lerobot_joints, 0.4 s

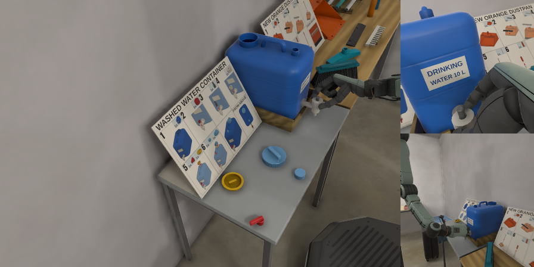R joints 47 1 54 82 -60 -61, 491 -96 96, 38 70 -60, 92 -36 17, 19, tips 20 28 149, 21 79 150, 8 52 81, -13 49 72. Torso joints 834. Camera -21 787 935, 59 -38 -71, -62 -77 -10
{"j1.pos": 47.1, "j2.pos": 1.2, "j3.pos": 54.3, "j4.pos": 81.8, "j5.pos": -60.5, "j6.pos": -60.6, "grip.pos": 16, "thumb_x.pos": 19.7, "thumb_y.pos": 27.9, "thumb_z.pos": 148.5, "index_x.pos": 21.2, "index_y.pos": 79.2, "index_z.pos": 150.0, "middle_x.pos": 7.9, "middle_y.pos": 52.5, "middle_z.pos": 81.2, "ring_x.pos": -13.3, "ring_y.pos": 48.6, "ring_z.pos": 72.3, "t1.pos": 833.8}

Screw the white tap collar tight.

{"j1.pos": 40.2, "j2.pos": -9.1, "j3.pos": 62.5, "j4.pos": 102.7, "j5.pos": -39.5, "j6.pos": -64.0, "grip.pos": 4, "thumb_x.pos": 21.5, "thumb_y.pos": 53.5, "thumb_z.pos": 141.9, "index_x.pos": 24.8, "index_y.pos": 54.3, "index_z.pos": 141.9, "middle_x.pos": 7.9, "middle_y.pos": 53.0, "middle_z.pos": 76.9, "ring_x.pos": -13.3, "ring_y.pos": 50.4, "ring_z.pos": 67.9, "t1.pos": 833.8}
